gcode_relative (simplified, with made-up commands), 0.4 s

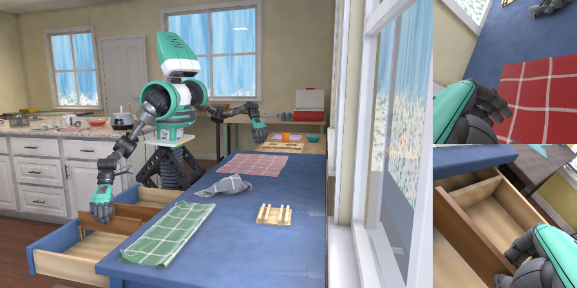R 30 -662 801, 4 2 -100, 30 -95 -1, 4, tips 14 38 124, 17 58 125, 3 55 125, -12 50 119, -27 53 109. L 428 201 959, 0 1 -100, -57 82 0, 32, tips 15 -23 124, 21 -70 125, 4 -70 125, -13 -71 122, -28 -73 110. Base. Camera 813 -1618 1329, -32 92 -20, 95 32 -3

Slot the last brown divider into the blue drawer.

T1 G91 G1 X0.6 Y0.2 Z-39.5 A0.0 B0.0 C0.0 S0.0
T2 G91 G1 X0.0 Y0.0 Z0.0 A0.0 B0.0 C0.0 S32.9
